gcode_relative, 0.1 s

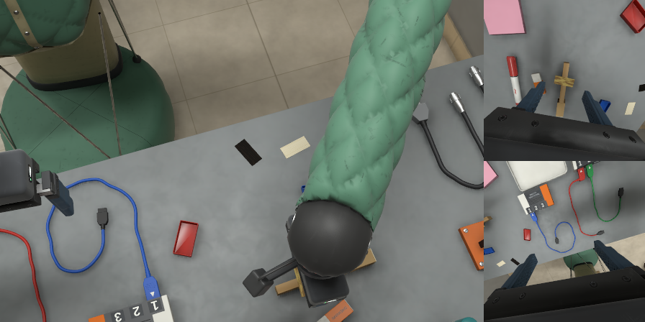R 632 108 248, 0 0 -100, 0 -100 0, 110. L 737 452 83, 0 0 -100, -100 -4 0, 72. Camera 862 334 856, -37 7 -93, 19 98 0

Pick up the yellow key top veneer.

T2 G91 G1 X-0.3 Y0.0 Z-10.6
